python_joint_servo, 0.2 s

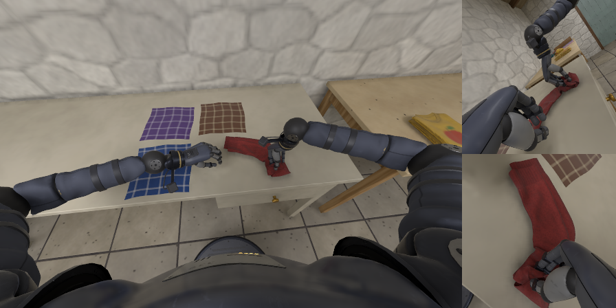R joints 63 54 -83 111 63 -76 49, 437 -221 827, -46 -8 -88, 87 15 -47, 1, tips 15 39 124, 21 56 126, 4 54 125, -13 53 121, -28 56 109. L joints 55 52 -87 113 96 -9 -37, 445 23 878, 17 -50 -85, -29 80 -53, 8, tips 15 -35 124, 21 -58 125, 4 -58 125, -12 -59 122, -28 -61 109. Torso joints 694. Base. Head -5 55. Camera 122 -6 1394, 57 -5 -82, -9 -100 0
right.servo_j([1.096, 0.949, -1.448, 1.938, 1.093, -1.319, 0.851])
right.gripper.move(0.001)
right.move_thumb(0.015, 0.039, 0.124)
right.move_index(0.021, 0.056, 0.126)
right.move_middle(0.004, 0.054, 0.125)
right.move_ring(-0.013, 0.053, 0.121)
right.move_little(-0.028, 0.056, 0.109)
left.servo_j([0.962, 0.903, -1.518, 1.977, 1.676, -0.165, -0.653])
left.gripper.move(0.008)
left.move_thumb(0.015, -0.035, 0.124)
left.move_index(0.021, -0.058, 0.125)
left.move_middle(0.004, -0.058, 0.125)
left.move_ring(-0.012, -0.059, 0.122)
left.move_little(-0.028, -0.061, 0.109)
torso.move(0.694)
base.move(0.000, 0.000, 0.000)
head.move(-0.088, 0.959)

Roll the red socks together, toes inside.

right.servo_j([1.046, 1.018, -1.443, 2.047, 0.923, -1.217, 0.937])
right.gripper.move(0.013)
right.move_thumb(0.015, 0.032, 0.125)
right.move_index(0.021, 0.061, 0.126)
right.move_middle(0.004, 0.060, 0.125)
right.move_ring(-0.013, 0.060, 0.121)
right.move_little(-0.028, 0.062, 0.109)
left.servo_j([0.964, 0.903, -1.520, 1.978, 1.673, -0.163, -0.649])
